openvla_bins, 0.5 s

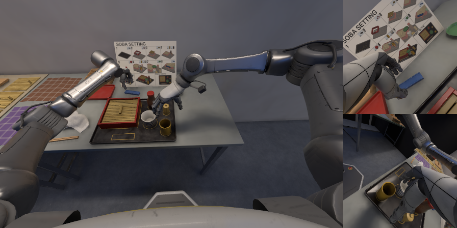R -10 -13 568, -1 64 77, -96 22 -19, 104, tips 9 -10 133, 25 112 135, 7 112 135, -11 113 131. L -286 -197 782, 0 64 77, -21 75 -63, 53, tips 13 -16 134, 25 -86 135, 6 -86 135, -11 -86 131. Base. Head -3 50. Camera 1387, 0 -64 -77

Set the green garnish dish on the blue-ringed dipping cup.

172 72 153 127 158 166 255 128 128 128 128 128 128 128 128 128 128 128 128 128 128 128 128 128 128 130 128 128 128 128 128 128 128 128 128 128 128 128 128 128 128 128 128
